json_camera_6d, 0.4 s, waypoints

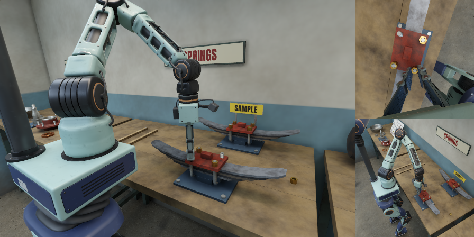R 45 119 657, 6 95 29, -8 30 -95, 18. Base. Camera 431, -6 -96 -29
{"arm": {"position": [0.045, 0.119, 0.657], "rotation": [0.995, -0.032, -0.090, -0.077, 0.296, -0.952], "gripper": 0.018}, "base": [0.000, 0.000, 0.000]}

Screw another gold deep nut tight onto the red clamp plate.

{"arm": {"position": [0.045, 0.119, 0.657], "rotation": [0.991, -0.015, -0.135, -0.124, 0.293, -0.948], "gripper": 0.034}, "base": [0.000, 0.000, 0.000]}
